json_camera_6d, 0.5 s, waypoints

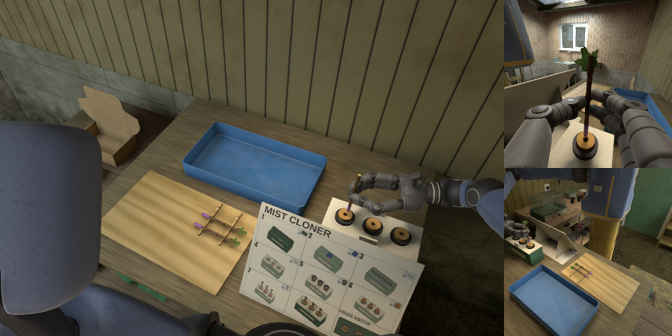R 289 70 1037, -99 2 16, 9 -74 67, 3, tips 0 -14 176, 15 12 178, -15 12 178. Base. Camera 1068, -1 -68 -74
{"arm": {"position": [0.289, 0.070, 1.037], "rotation": [-0.129, -0.673, -0.729, 0.092, -0.740, 0.667], "gripper": 0.003, "thumb": [0.000, -0.014, 0.176], "index": [0.015, 0.012, 0.178], "middle": [-0.015, 0.012, 0.178]}, "base": [0.000, 0.000, 0.000]}

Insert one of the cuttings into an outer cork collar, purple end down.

{"arm": {"position": [0.284, 0.077, 1.048], "rotation": [-0.142, -0.679, -0.720, 0.092, -0.734, 0.673], "gripper": 0.000, "thumb": [0.000, -0.003, 0.171], "index": [0.015, 0.003, 0.175], "middle": [-0.015, 0.003, 0.174]}, "base": [0.000, 0.000, 0.000]}
